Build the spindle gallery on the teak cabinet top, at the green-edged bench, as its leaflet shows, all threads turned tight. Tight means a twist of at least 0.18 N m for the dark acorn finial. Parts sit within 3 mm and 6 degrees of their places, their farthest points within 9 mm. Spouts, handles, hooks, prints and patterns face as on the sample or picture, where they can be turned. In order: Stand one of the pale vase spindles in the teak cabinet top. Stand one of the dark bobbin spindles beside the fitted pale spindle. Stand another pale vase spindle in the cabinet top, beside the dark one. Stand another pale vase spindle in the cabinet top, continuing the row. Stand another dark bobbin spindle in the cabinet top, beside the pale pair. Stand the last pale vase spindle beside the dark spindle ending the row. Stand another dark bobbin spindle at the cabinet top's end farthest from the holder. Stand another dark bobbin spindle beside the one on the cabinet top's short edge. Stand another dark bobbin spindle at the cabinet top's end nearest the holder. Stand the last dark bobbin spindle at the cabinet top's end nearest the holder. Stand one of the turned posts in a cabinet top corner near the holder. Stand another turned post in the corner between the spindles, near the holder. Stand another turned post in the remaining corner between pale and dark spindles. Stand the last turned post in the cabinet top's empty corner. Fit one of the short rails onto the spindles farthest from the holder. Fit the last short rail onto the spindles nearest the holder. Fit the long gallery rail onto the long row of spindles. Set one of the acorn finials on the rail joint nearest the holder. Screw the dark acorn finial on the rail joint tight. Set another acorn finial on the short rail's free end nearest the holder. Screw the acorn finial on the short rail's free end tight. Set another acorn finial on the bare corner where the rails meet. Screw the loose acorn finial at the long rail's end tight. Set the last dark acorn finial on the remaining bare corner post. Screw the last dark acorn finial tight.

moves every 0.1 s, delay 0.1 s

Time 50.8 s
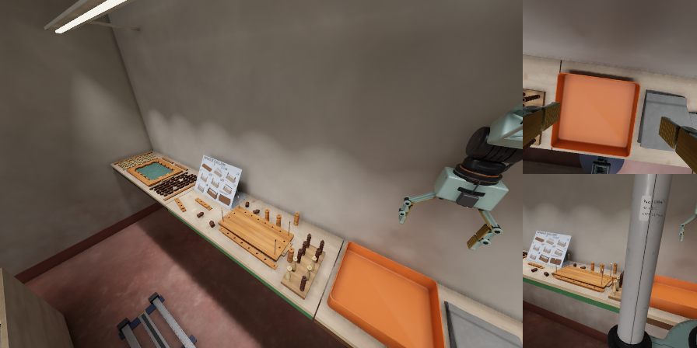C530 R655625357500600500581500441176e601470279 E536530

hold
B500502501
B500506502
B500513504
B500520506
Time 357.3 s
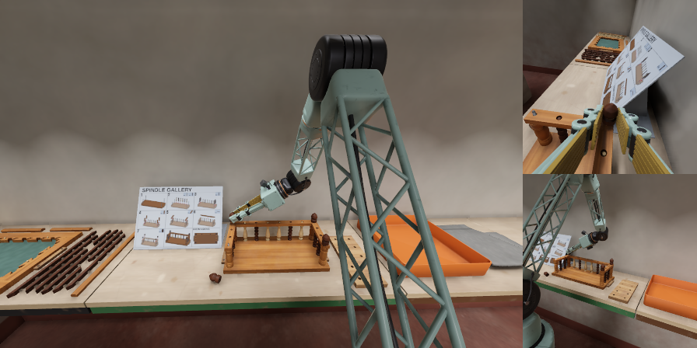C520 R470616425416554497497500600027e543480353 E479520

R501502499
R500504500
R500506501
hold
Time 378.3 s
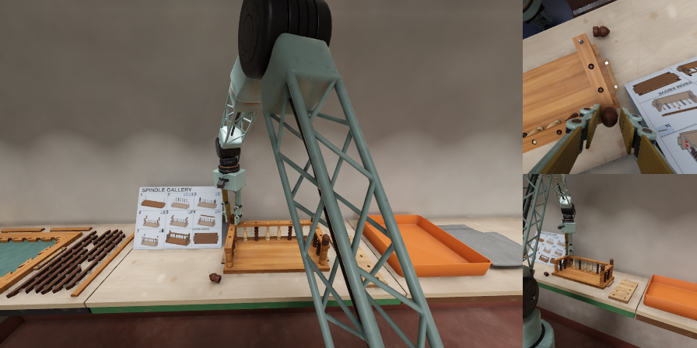C520 R466619425501600500408501540039e508472334 E479520

R500500500500459501500
R500500500500461500461
R500500500500474500500
R500500500500488500500
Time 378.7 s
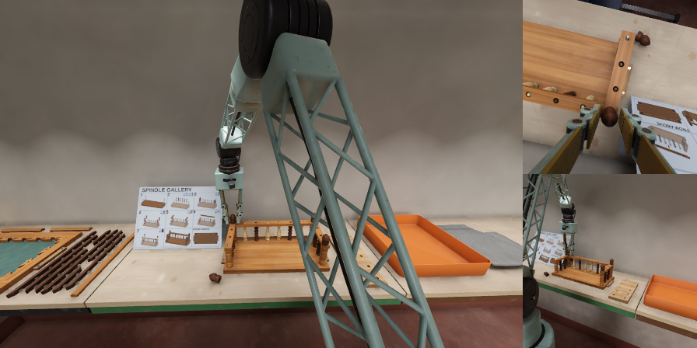C520 R466619425500600500401500483033e509472334 E479520

hold
hold
R500499500500500500500
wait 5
R499498501
hold
hold
R500498501500517500500
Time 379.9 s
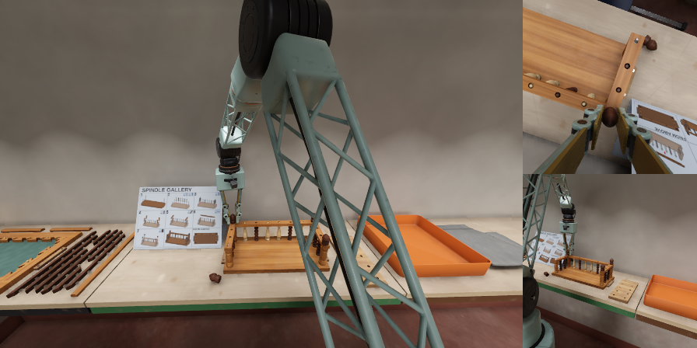C520 R466619425500600500403500477027e509472334 E479520

R500498501500534500500
R500498501500542500500
R499498501500542500500
R499498501500542500500
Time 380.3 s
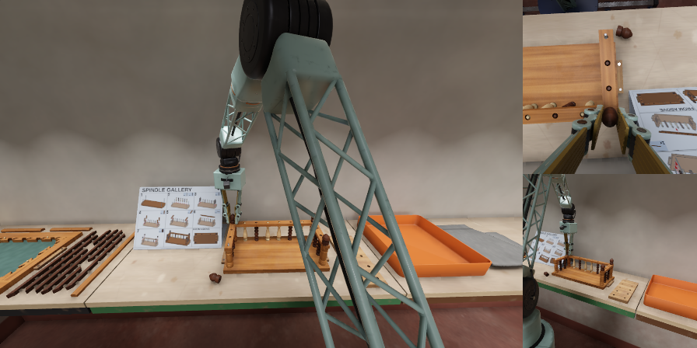C520 R467619425500600500403500524027e509472334 E479520

R499498501500542500500
R500498501500542500500
R500498501500542500500
R499498501500542500500
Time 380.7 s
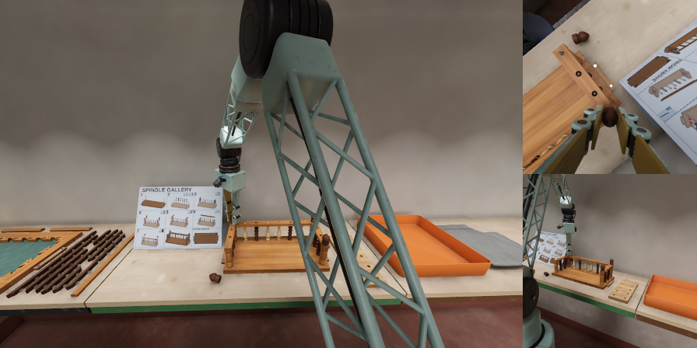C520 R466619425500600500429500570027e509472334 E479520

R499498501500542500500
R499498501500542500500
R500498501500542500500
R499498501500542500500
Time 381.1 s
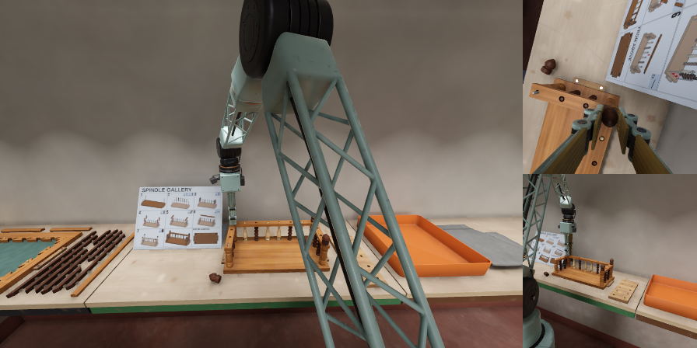C520 R466619425500600500490500599027e509472334 E479520

R499498501500542500500
R499498501500542500500
R499498501500542500500
R499498501500542500500
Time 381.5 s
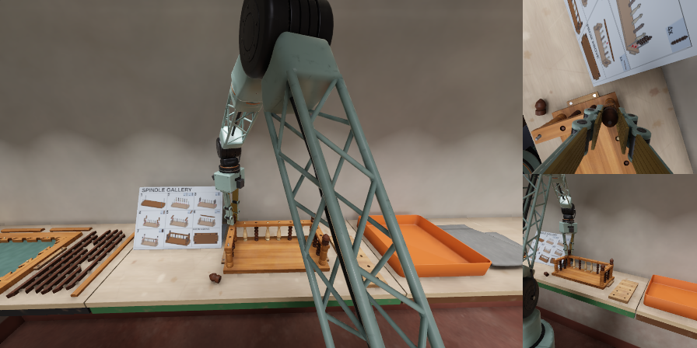C520 R466619425500600500542500591027e509472334 E479520

R499498501500542500500
R499498501500542500500
R499498501500542500500
R499498501500542500500
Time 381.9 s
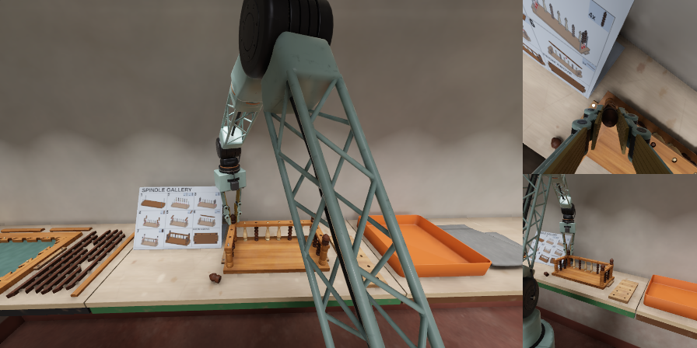C520 R466619425500600500590500543027e509472334 E479520

R499498501500542500500
R500498501500542500500
R500498501500542500500
R499498501500542500500
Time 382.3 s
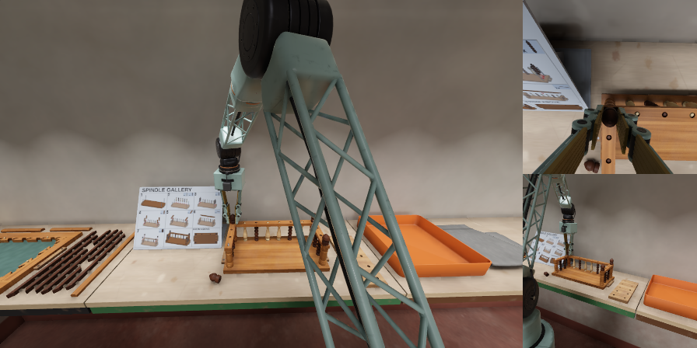C520 R466619425500600500600500491027e509472334 E479520

R499497501500542500500
R499497501500542500500
R500497501500542500500
R500497501500542500500
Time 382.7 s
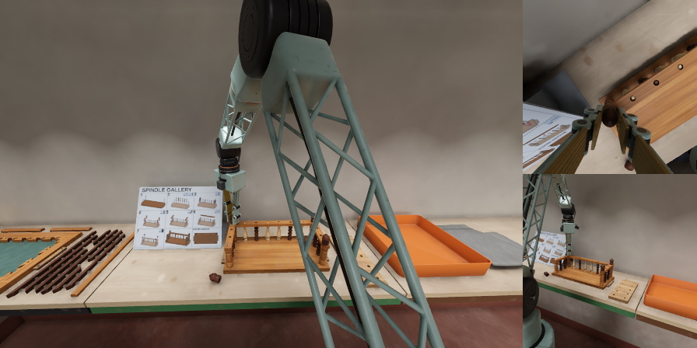C520 R466619425500600500571500430027e509472334 E479520

R500497501500542500500
R499497501500542500500
R499497501500542500500
R500497501500542500500
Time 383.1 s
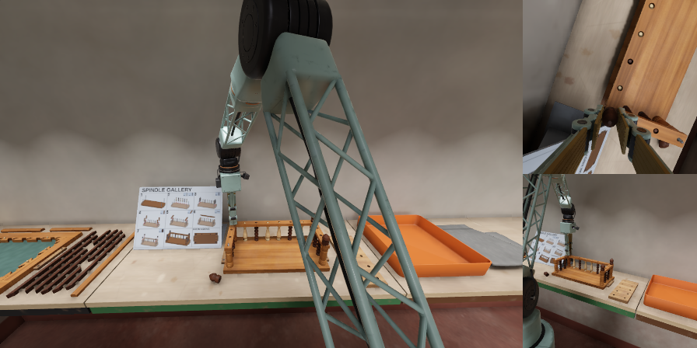C520 R466619425500600500525500403027e509472334 E479520

R500497501500542500500
R500497501500542500500
R499497501500542500500
R499497501500542500500
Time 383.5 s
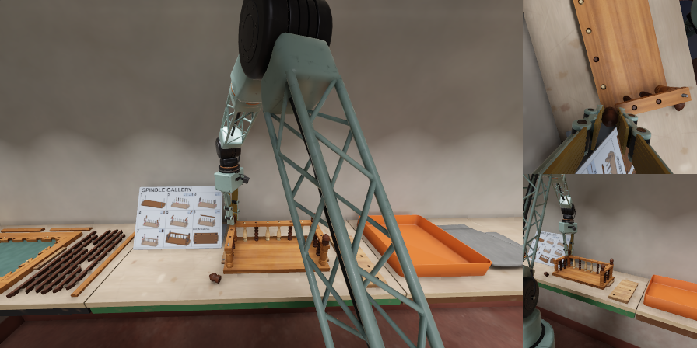C520 R466619425500600500458500409027e509472334 E479520

R500497501500539500513
R500497501500527500500
R500498500500513500500
R500500500500504500500
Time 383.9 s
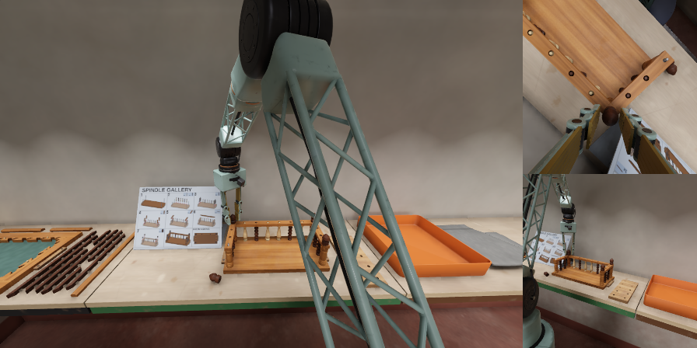C520 R466618425500600500421500438040e509472334 E479520

hold
R500500500
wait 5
R500501500
hold
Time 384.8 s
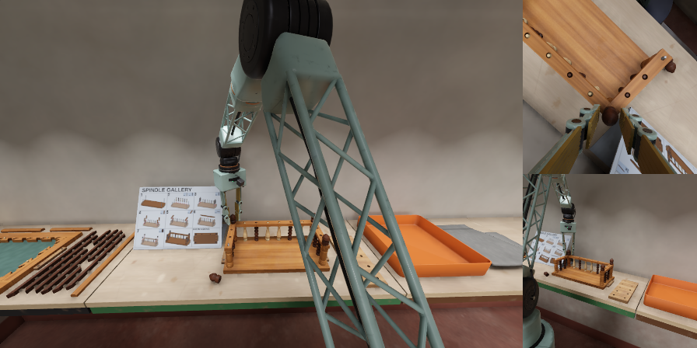C520 R466619425500600500420500440040e509472334 E479520

hold
hold
R500500500500483500500
R500500500500466500500
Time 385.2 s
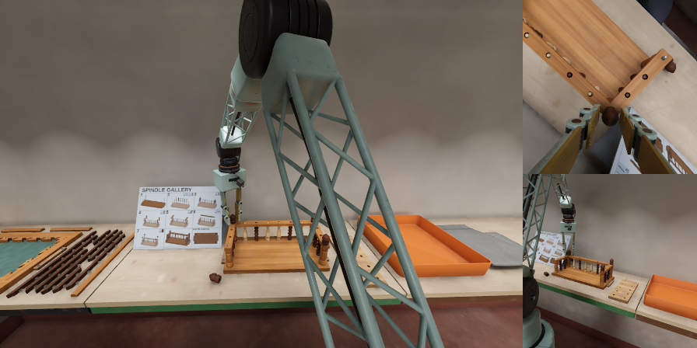C520 R466619425500600500422500438040e509472334 E479520

R500500500500459500500
R500500500500459500500
R500500500500459500500
R500500500500459500500
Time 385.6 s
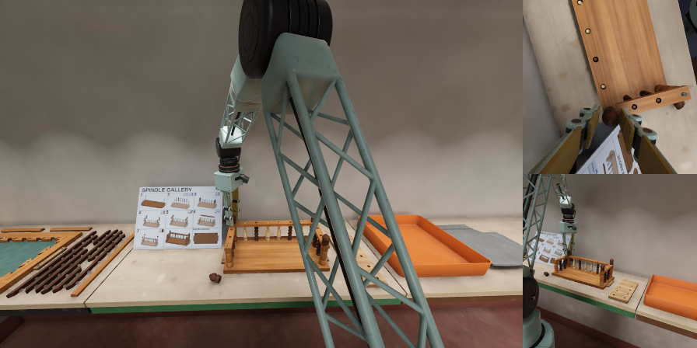C520 R466619425500600500471500404040e509472334 E479520

R500500500500458500500
R500500500500459500500
R500500500500459500500
R500500500500459500500
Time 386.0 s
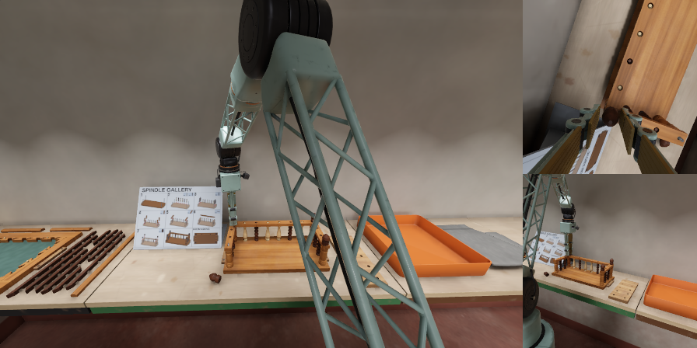C520 R466619425500600500524500403040e509472334 E479520

R500500500500459500500
R500500500500459500500
R500500500500459500500
R500500500500459500500
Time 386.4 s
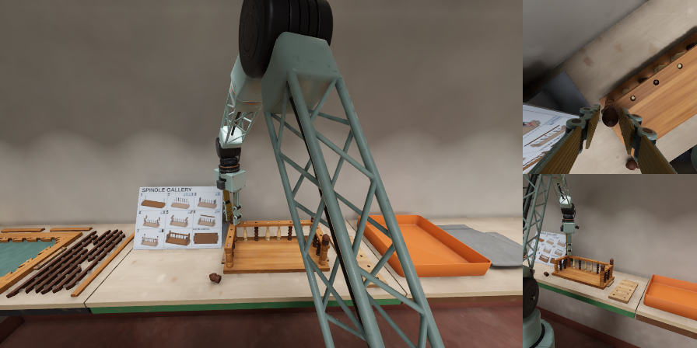C520 R466619425500600500580500440040e509472334 E479520

R500500500500459500500
R500500500500458500500
R500500500500459500500
R500500500500459500500
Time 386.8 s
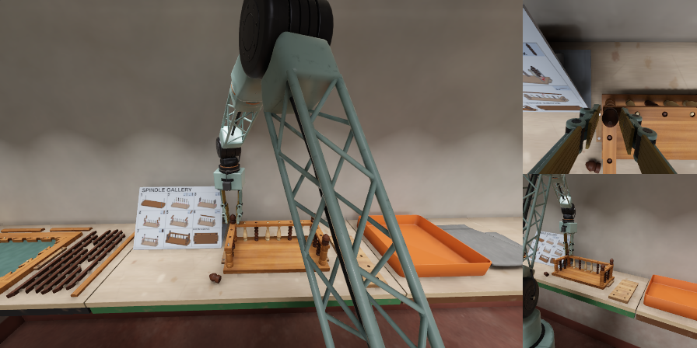C520 R466619425500600500600500498040e509472334 E479520

R500500500500459500500
R500500500500459500500
R500500500500459500500
R500500500500459500500
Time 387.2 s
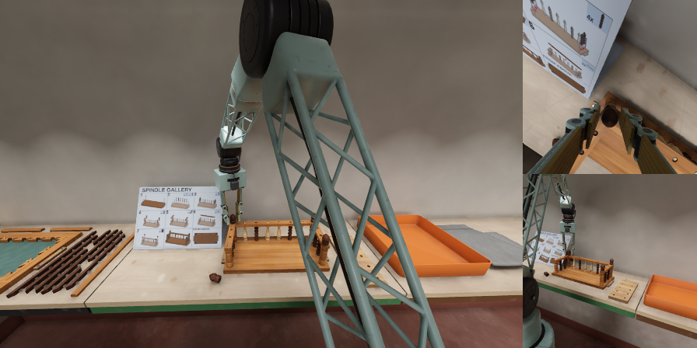C520 R466619425500600500583500555040e509472334 E479520

R500500500500459500500
R500500500500459500500
R500500500500458500500
R500500500500458500500
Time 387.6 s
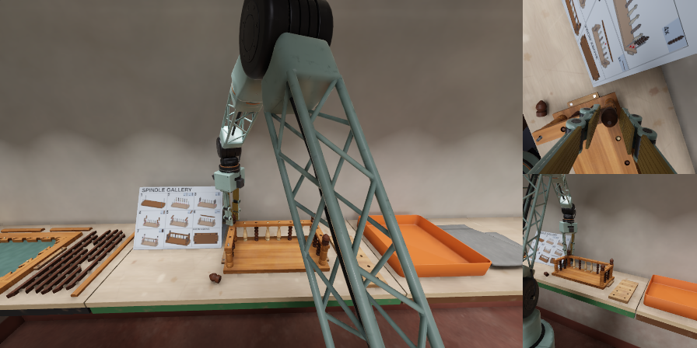C520 R466619425500600500537501593040e509472334 E479520

R500500500500459500500
R500500500500459500500
R500500500501459500500
R500500500501459500500
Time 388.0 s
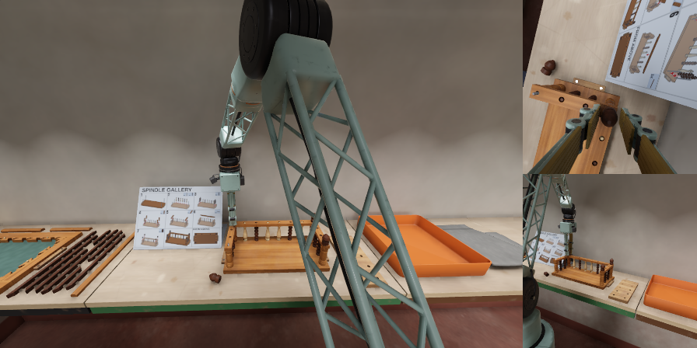C520 R466619425500600499476501597040e509472334 E479520

R500499500500459500500
R500500500500459500500
R500500500500459500500
R500500500500459500500
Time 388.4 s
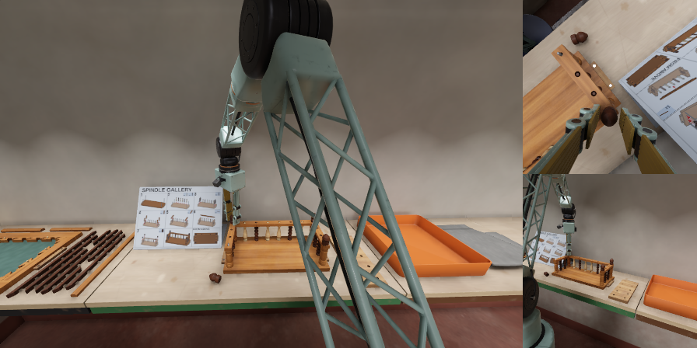C520 R466619425500600500425500566040e509472334 E479520

R500500500500459500500
R500500500500458500500
R500500500500459500500
R500501500500461500460
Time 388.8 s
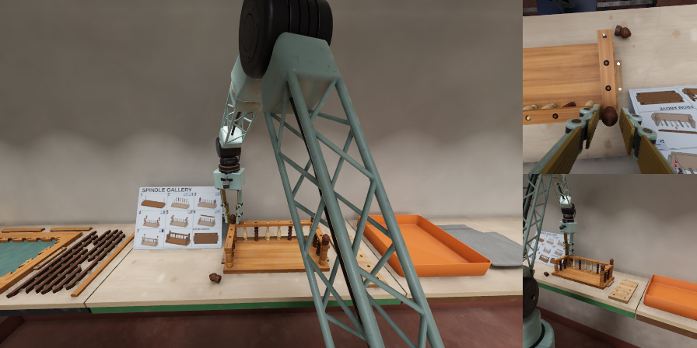C520 R466619425500600500400500510040e509472334 E479520

R500500500500474500500
R500500500500488500500
hold
R500500500500499500500
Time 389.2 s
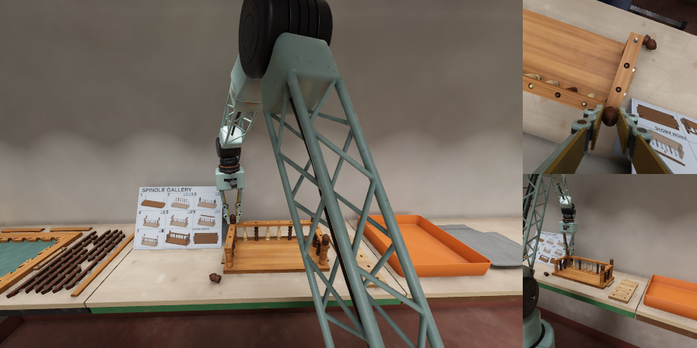C520 R466619425500600500403500477027e509472334 E479520

hold
hold
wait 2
R500500500500517500500
R500500500500535500500
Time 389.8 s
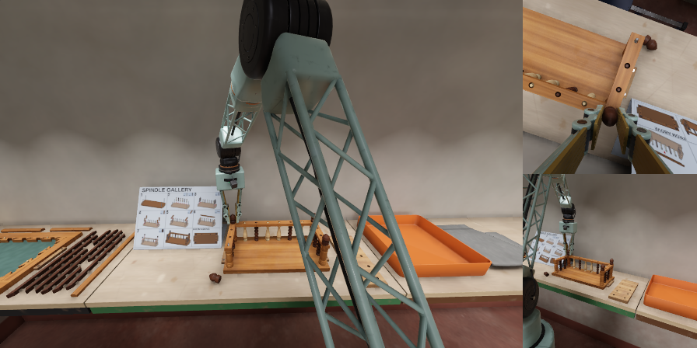C520 R466619425500600500403500477027e509472334 E479520

R500500500500542500500
R500500500500541500500
R500500500500541500500
R499500500500541500500
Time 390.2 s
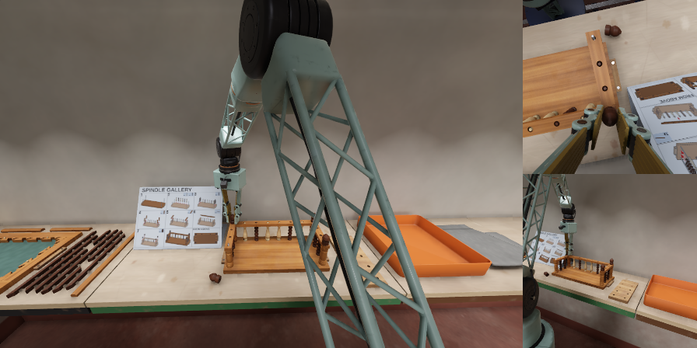C520 R467619425500600500408500539027e509472334 E479520

R499500500500541500500
R499500500500542500500
R499500500500542500500
R499500500500541500500
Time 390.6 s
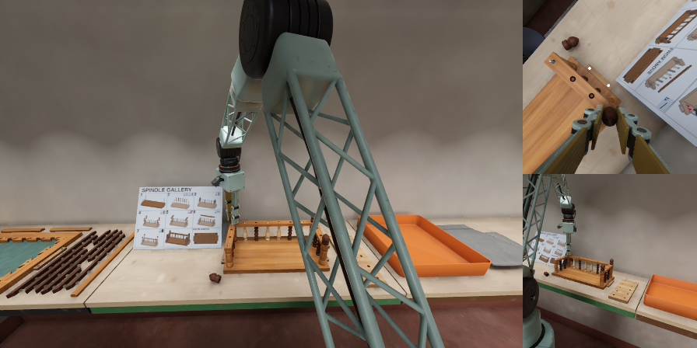C520 R467619425500600500447500585027e509472334 E479520

R499500501500541500500
R499500501500541500500
R499500501500541500500
R499500501500541500500
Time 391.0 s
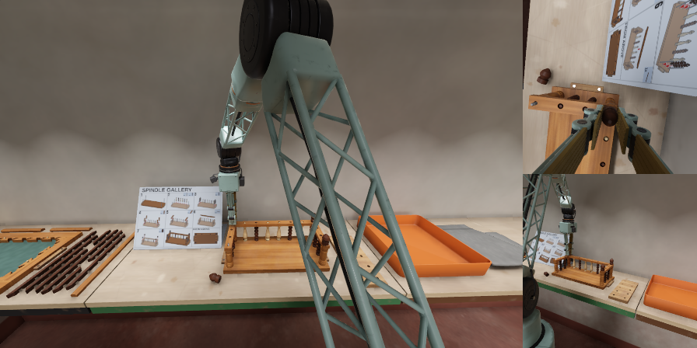C520 R467619425500600500505500600027e509472334 E479520

R499500501500541500500
R499500501500542500500
R499500501500542500500
R499499501500541500500
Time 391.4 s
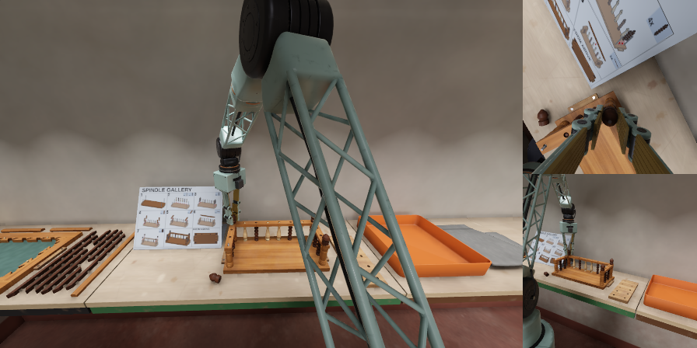C520 R467619425500600500562500578027e509472334 E479520

R499499501500541500500
R499499501500541500500
R499499502500541500500
R499499502500541500500
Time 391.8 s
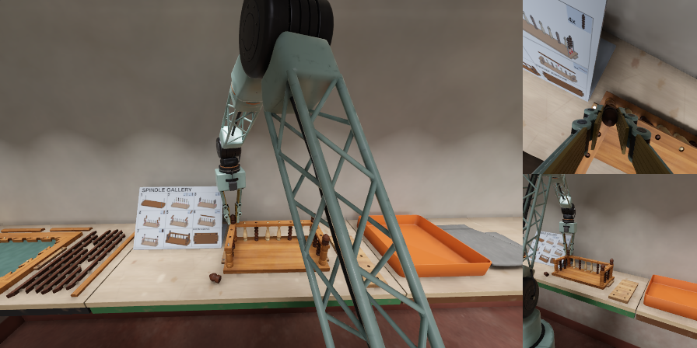C520 R467619425500600500596500529027e509472334 E479520

R499499502500542500500
R500499502500541500500
R500499502500541500500
R500499502500542500500
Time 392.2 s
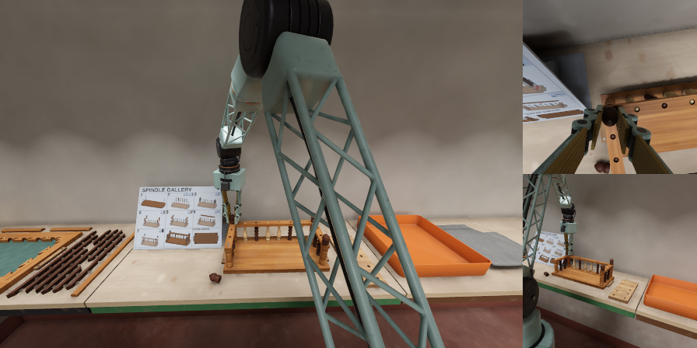C520 R466619425500600500595500468027e509472334 E479520

R500499501500542500500
R500499501500541500500
R500499501500541500500
R500499501500541500500
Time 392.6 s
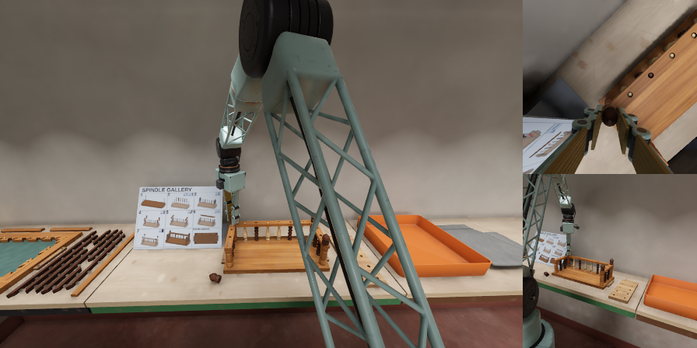C520 R466619425500600500559500419027e509472334 E479520

R500499501500541500500
R500499501500541500500
R500499501500541500500
R500499501500542500500
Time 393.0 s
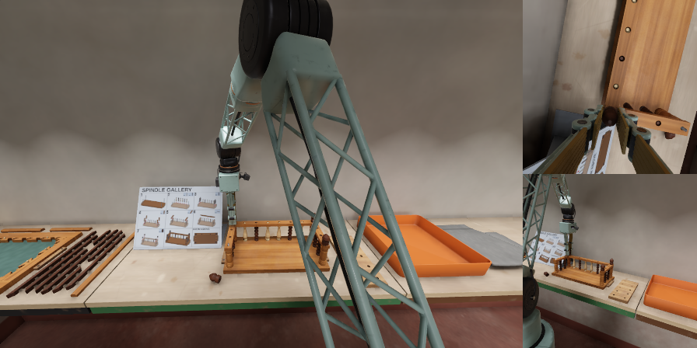C520 R466619425500600500502500400027e509472334 E479520

R501499501500542500500
R500499501500541500500
R500499501500541500500
R500499500500539500513
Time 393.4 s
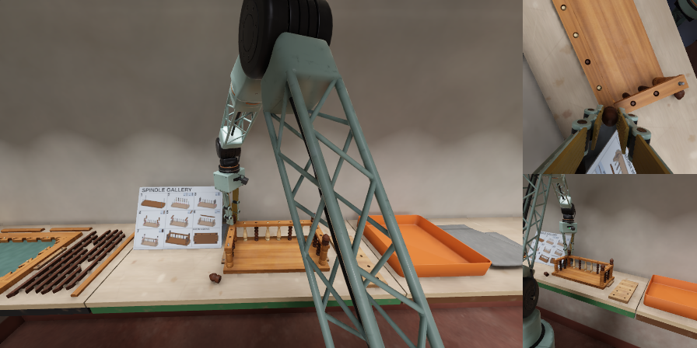C520 R466619425500600500444500417027e509472334 E479520

R500499500500526500500
R500499500500512500500
R500500500500504500500
hold
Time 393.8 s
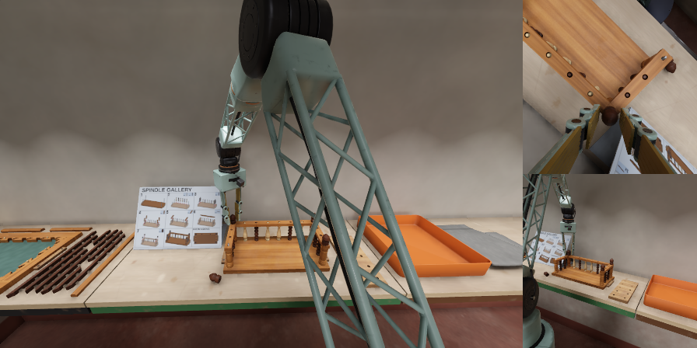C520 R466619425500600500420500440040e509472334 E479520

hold
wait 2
R500500500500483500500
R500500500500466500500
R500500500500458500500
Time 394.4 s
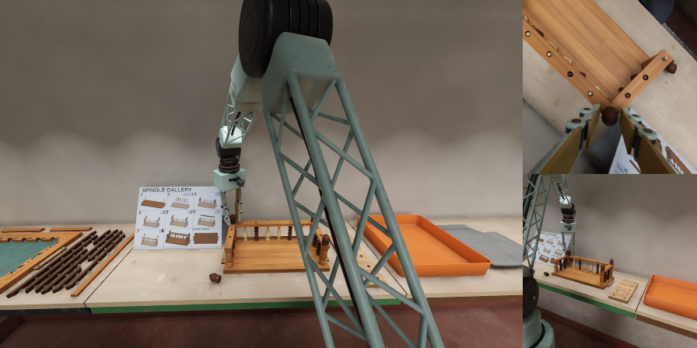C520 R466619425500600500426500433040e509472334 E479520

R500500500500458500500
R500500500500459500500
R500500500500459500500
R500500500500458500500
